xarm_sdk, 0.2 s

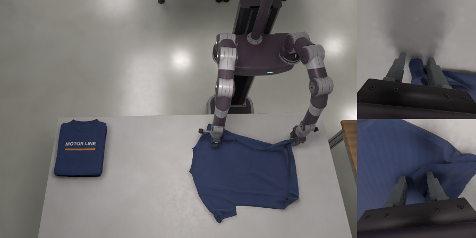R 450 -237 20, -1 0 -100, -100 0 1, 44. L 451 252 17, 0 0 -100, 100 0 0, 47. Base. Camera 1109 -450 1732, -43 0 -90, 1 100 -1
right.set_servo_cartesian([450.0, -236.9, 19.6, 179.7, -0.1, -89.8])
right.set_gripper_position(397)
left.set_servo_cartesian([450.8, 251.8, 17.0, 179.8, -0.1, 89.9])
left.set_gripper_position(421)
base.move(0.0, 0.0, 0.0)

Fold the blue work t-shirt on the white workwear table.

right.set_servo_cartesian([449.5, -237.1, 16.0, 179.8, -0.1, -89.9])
left.set_servo_cartesian([450.8, 251.8, 16.9, 179.8, -0.1, 89.9])
base.move(-0.1, 0.0, 0.0)
